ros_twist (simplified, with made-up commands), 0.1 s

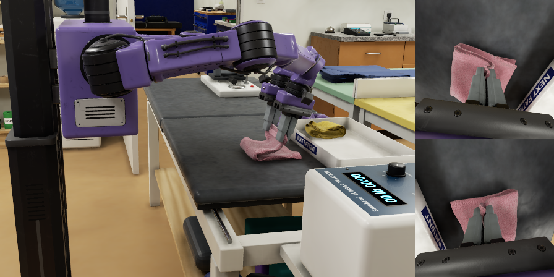R 533 -34 66, -26 4 -97, -96 -7 25, 8. L 530 70 68, -25 -7 -97, 96 7 -26, 7. Base. Camera 38 -1263 439, 22 94 -28, 98 -22 1

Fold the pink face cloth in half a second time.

right_twist: {linear: {x: 0.000, y: 0.000, z: 0.000}, angular: {x: 0.00, y: 0.00, z: 0.00}}
right_gripper: {position: 0.005}
left_twist: {linear: {x: 0.000, y: -0.004, z: -0.002}, angular: {x: 0.00, y: 0.00, z: 0.00}}
left_gripper: {position: 0.004}
cmd_vel: {linear: {x: 0.000, y: 0.000}, angular: {z: 0.00}}
